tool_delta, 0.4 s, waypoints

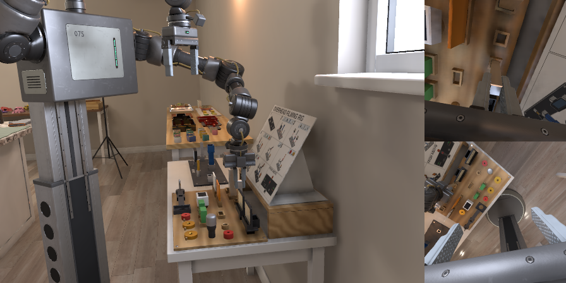R -87 3 1048, 0 100 0, -54 0 -84, 110. L 82 418 1238, 0 100 0, 99 0 12, 15. Base. Camera 512, -1 20 98, 100 4 0

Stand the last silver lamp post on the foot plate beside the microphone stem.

R500500500 L511495442500500500485 B500500500
